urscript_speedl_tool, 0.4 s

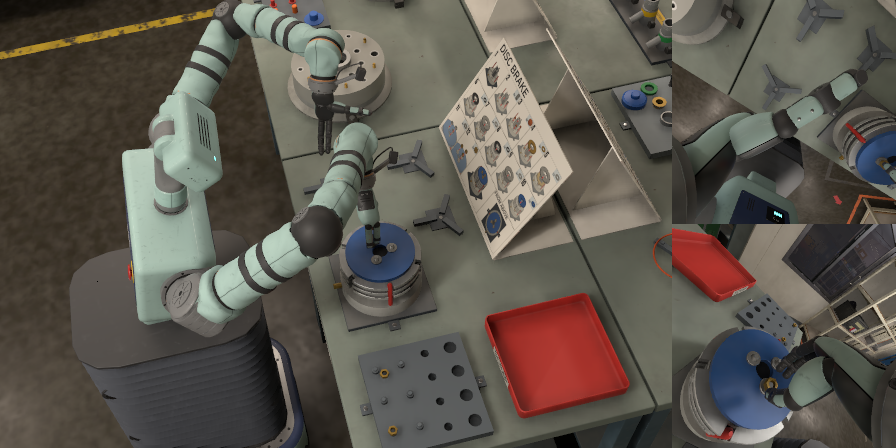R -31 1496 1073, 0 100 1, 12 1 -99, 25, tips 13 21 104, 17 58 105, 3 58 105. L -121 1433 1277, 0 41 -91, 19 -89 -41, 71, tips 101 -4 42, 19 -89 104, 4 -85 108. Base. Camera 2545, -6 80 59, 100 7 0

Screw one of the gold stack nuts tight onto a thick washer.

speedl(in_tool([-0.005, -0.003, 0.008, -0.01, 0.00, -2.13]), a=5) # right
rq_move(176) # right
set_thumb([0.000, 0.000, 0.000]) # right
set_index([0.000, 0.000, 0.000]) # right
set_middle([0.000, 0.000, 0.000]) # right
speedl(in_tool([0.000, 0.000, 0.000, 0.00, 0.00, 0.00]), a=5) # left
rq_move(29) # left
set_thumb([0.000, 0.000, 0.000]) # left
set_index([0.000, 0.000, 0.000]) # left
set_middle([0.000, 0.000, 0.000]) # left
set_base([0.000, 0.000, 0.000])
